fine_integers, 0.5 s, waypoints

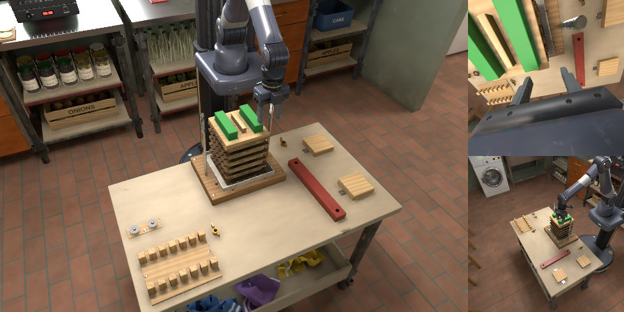R 528 -68 313, 5 -3 -100, -3 100 -3, 59. Base. Camera 1336 -583 1055, -64 31 -70, 42 91 1
52769,-6818,31323,-547,30945,-428,5935,0,0,0

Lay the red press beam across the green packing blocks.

62097,1457,20233,84,31414,-73,5935,-11,2,1
